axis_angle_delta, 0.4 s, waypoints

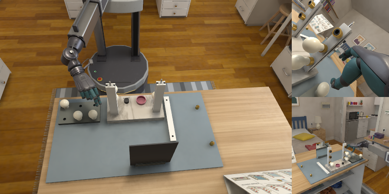R 888 -35 168, 46 20 -87, 69 53 49, 71, tips 15 5 122, 24 91 123, 7 90 123, -8 32 78, -18 32 70. Base. Camera 1414 148 973, -56 6 -83, 4 100 5

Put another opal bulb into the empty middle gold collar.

position: 1.2 -1.7 -2.9; rotation: -0.55 0.80 0.23 27.4; gripper: 7.1; thumb: 0.0 0.0 0.0; index: 0.0 0.0 0.0; middle: 0.0 0.0 0.0; ring: 0.0 -0.1 0.0; little: 0.0 0.0 0.0
base: 0.0 0.0 0.0
